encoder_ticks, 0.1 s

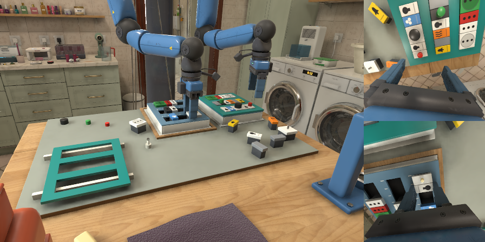R joints -42 13 78 0 -90 120, 401 77 68, 0 0 -100, 98 21 0, 43. L joints 28 -11 114 0 -103 52, 331 350 123, 0 0 -100, -98 17 0, 94. Torso joints 830. Base. Camera 1164 -70 386, -90 14 -41, 14 99 2
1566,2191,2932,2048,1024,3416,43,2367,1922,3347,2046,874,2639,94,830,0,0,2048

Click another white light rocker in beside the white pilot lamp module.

1567,2192,2927,2048,1027,3415,57,2367,1923,3345,2045,874,2639,94,830,0,0,2048
